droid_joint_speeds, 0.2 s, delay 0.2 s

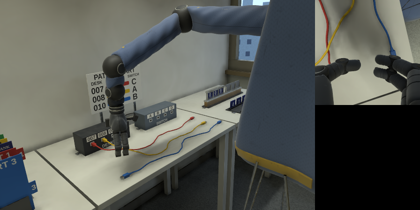R joints 97 0 -113 95 -65 5 33, 653 208 70, -1 3 -100, -89 46 2, 28, tips 0 -26 158, 15 25 160, -15 24 160. Torso joints 688. Base. Camera -127 712 565, 69 -65 -31, -69 -72 -5

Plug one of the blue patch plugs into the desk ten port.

[-0.04, -0.19, -0.14, 0.08, 0.08, -0.08, -0.69, 0.82, 0.000, 0.000, 0.000, 0.000, 0.000, 0.000, 0.000, 0.000, 0.000, 0.000, 0.000, 0.000, 0.00]
